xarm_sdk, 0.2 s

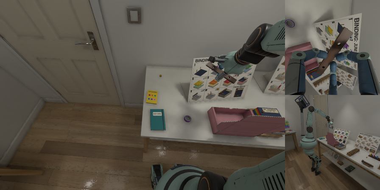R 449 -173 316, 43 -16 -89, 64 -64 42, 22, tips 0 -23 133, 13 10 131, -14 10 130. Base. Head 0 56. Camera 42 210 726, 56 0 -83, -1 -100 0
arm.set_servo_cartesian([448.7, -172.5, 315.6, 154.7, -10.0, 49.9])
arm.set_gripper_position(132)
arm.move_thumb(0.0, -23.4, 132.6)
arm.move_index(12.6, 10.4, 131.0)
arm.move_middle(-13.8, 10.4, 130.5)
base.move(0.0, 0.0, 0.0)
head.move(-0.4, 56.2)

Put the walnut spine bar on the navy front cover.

arm.set_servo_cartesian([422.4, -226.3, 327.8, 152.2, -10.3, 42.8])
arm.set_gripper_position(43)
arm.move_thumb(0.0, -18.0, 129.4)
arm.move_index(10.6, 5.6, 128.3)
arm.move_middle(-12.4, 6.7, 128.6)
base.move(0.1, 0.1, 0.0)
head.move(-0.3, 56.1)
